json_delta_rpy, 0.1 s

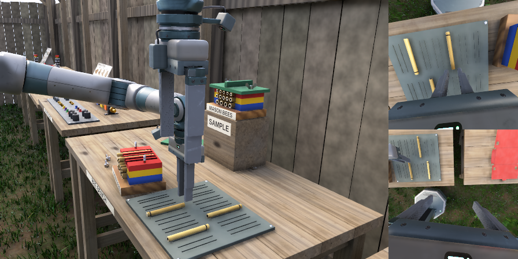R 482 -362 321, 0 0 -100, 0 -100 0, 128. L 612 -29 41, 0 0 -100, -18 98 0, 28. Base. Camera 316 -871 495, 34 90 -28, 94 -35 2

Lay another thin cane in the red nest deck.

{"left": {"position": {"x": -0.2, "y": -0.1, "z": -5.5}}}
